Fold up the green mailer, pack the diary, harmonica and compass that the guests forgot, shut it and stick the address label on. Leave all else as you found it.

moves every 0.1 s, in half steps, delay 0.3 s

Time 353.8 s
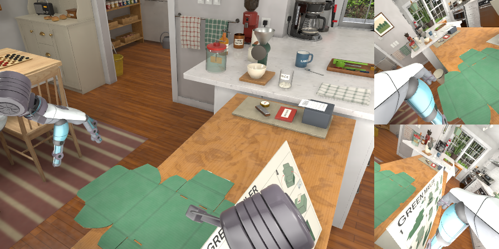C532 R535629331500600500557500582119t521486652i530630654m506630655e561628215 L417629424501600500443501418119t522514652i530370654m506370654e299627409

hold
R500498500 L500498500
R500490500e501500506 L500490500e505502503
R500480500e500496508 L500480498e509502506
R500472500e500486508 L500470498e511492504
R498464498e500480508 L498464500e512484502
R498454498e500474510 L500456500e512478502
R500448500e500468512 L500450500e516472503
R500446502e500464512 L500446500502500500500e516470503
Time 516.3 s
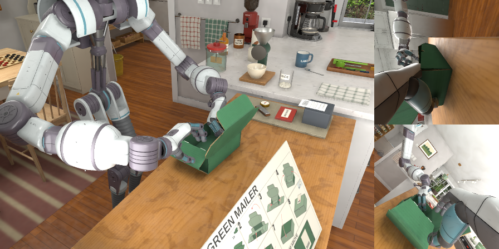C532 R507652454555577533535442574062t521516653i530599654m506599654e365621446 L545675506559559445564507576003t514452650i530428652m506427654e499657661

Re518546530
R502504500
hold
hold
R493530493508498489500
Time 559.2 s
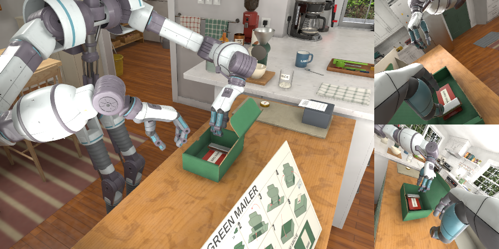C532 R486633436520598504594480529030t521533653i530583654m506584654e342613422 L532651485499600498552502586040t521472653i529412655m505412655e531615614

L545494597500496500500t500511500i500489500m500489500
L544494595502496500500t500510500i500491500m500490500
L544492593502496500500e494478580
L548494594502494500500
L552494594
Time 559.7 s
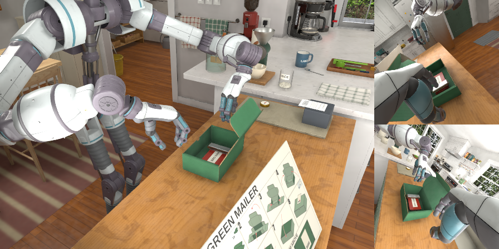C532 R486633437520598504594480529030t521533653i530583654m506584654e342613422 L545649512500600498548502588068t521486653i530397655m505397655e531613637

L555496591502498500500
L562494586
L567494581
L570496578502502500500e495478534
L572498578502504500500e496478528
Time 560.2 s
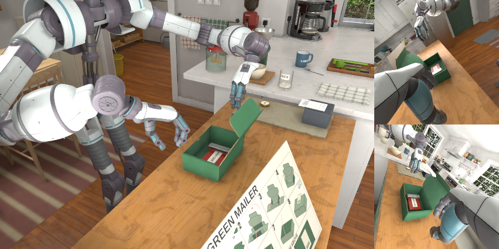C532 R486633436520598504594480529030t521533653i530583654m506584654e342613422 L557647535500600499545501589076t521490653i530394655m505393655e527608658

L571496580e497480522
L571494580500502500500e498484520
L570494578500502500500e499484514
L570498578500502500500e502484509
L572498578500502500500
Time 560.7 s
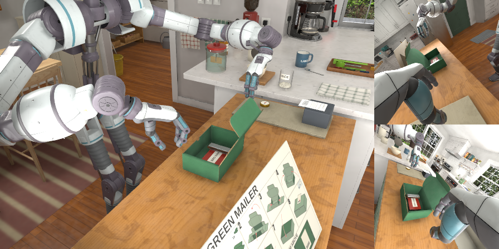C532 R486633436520598504594480529030t521533653i530583654m506584654e342612422 L578646559500600499546501589077t521490653i530394655m505393655e526603667

L566512575502502500500
L553538558
L537562540
L520566521
L509552508
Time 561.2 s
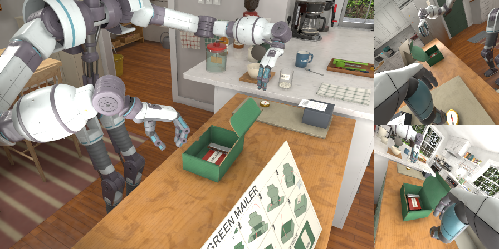C532 R486633436520598504594480529030t521533653i530583654m506584654e342613422 L597647580499600498548503588077t521491653i530394655m505393655e526599669

L502528502500502498500
L498510500
hold
hold
hold
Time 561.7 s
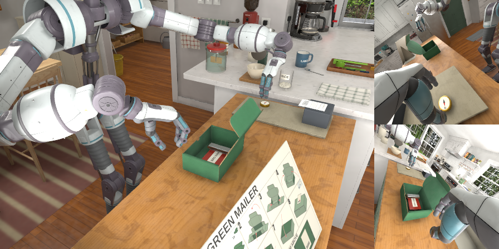C532 R486633436520598504594480529030t521533653i530583654m506584654e342613422 L601660585499600498549502587077t521491653i530394655m505393655e526604666

hold
L498528498
L497556495500498500500e497514493
L497566495
L502552500
L500542502
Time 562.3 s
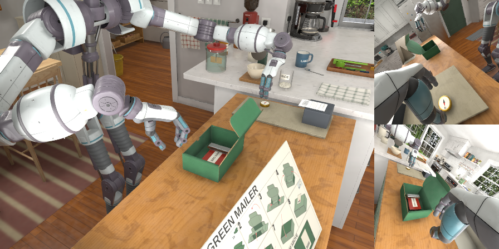C532 R486632436520598504594480529030t521533653i530583654m506584654e342612422 L601661585499600498549502587077t521491653i530394655m505393655e525604666

L498528500
L498512498
hold
L500504500
hold
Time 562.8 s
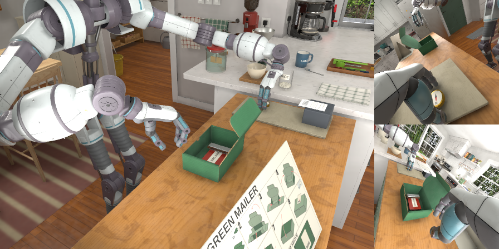C532 R486633436520598504594480529030t521533653i530583654m506584654e342612422 L600675584499600498548502588077t521491653i530394655m505393655e524609664

Lt500496500m500502500
Lt500493500i500503500m500505500
L500502500
Li500503499m500505499
Li500504499m500505499
L500500498i500505500m500505500
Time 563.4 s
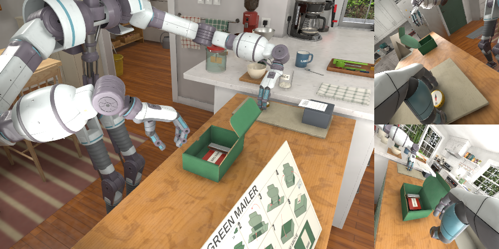C532 R486633436520598504594480529030t521533653i530583654m506584654e342613422 L600675584499600499548502588076t521491653i530395655m505394655e524609664

Lt501495500i500505500m500505500
Lt501495500i500505500m500505500
Lt500495500i500505500m500505500
Lt500495500i500505500m500505500
Lt500495500i500504500m500505500
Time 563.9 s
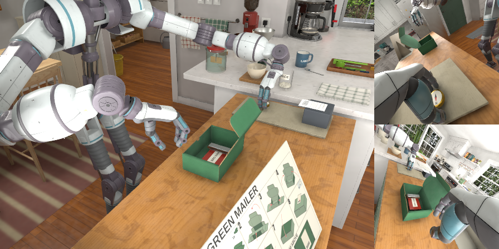C532 R486633436520598504594480529030t521533653i530583654m506584654e342613422 L600675584499600499548501588064t521487653i530402654m505403654e524609664

Lt500495500i500504500m500505500
Lt500495500i500504500m500505500
Lt500495500i500504500m500505500
Lt500494500i500504500m500505500
Lt500494500i500504500m500505500
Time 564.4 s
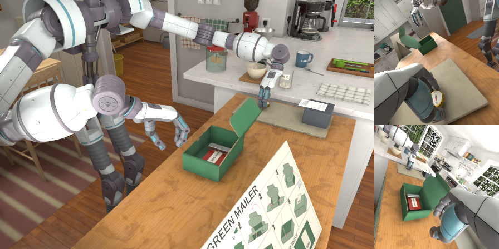C532 R486633436520598504594480529030t521533653i530583654m506584654e342612422 L600675584499600498548502588053t521482653i530408654m506410654e524609664

Lt500494500i500504500m500505500
L500496500t500499500i500504500m500499500
L500460500t500494499i500502500m500502499
L502418500t501485497i500506498m501505498
L502396500t502476495i500512496m501508497e509458516
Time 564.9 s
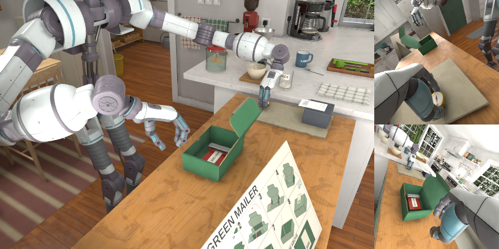C532 R486633436520598504594480529030t521533653i530583654m506584654e342612422 L600675584499600498548502588042t521478654i530414654m505416655e524609664

L496402499t502475495i500515496m501509497e509460514
L485412485m500510497e506470511
L472426468e504480509
L450458445e501494506
L434488425502498500500
